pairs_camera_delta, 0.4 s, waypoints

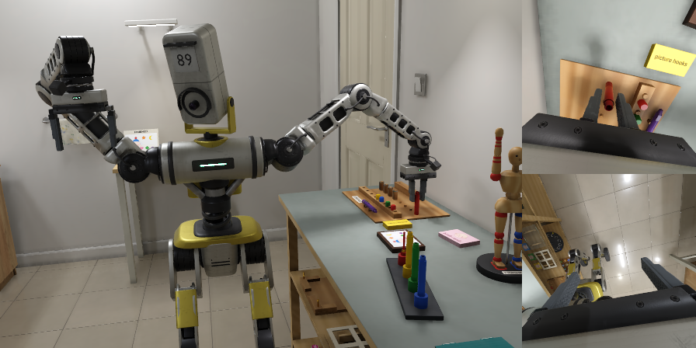R -405 -71 1023, 5 97 24, -99 8 -11, 110. L 551 83 1554, 5 97 25, -99 8 -11, 26. Base. Camera 559, -5 -97 -24

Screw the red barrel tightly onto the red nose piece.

R: position x=+0 y=+0 z=+0 | L: position x=+0 y=+0 z=+0 rotation rx=+0.1 ry=+0.0 rz=-0.1 grip=-17 | base forward=-1 left=+0 turn_left=+0.0
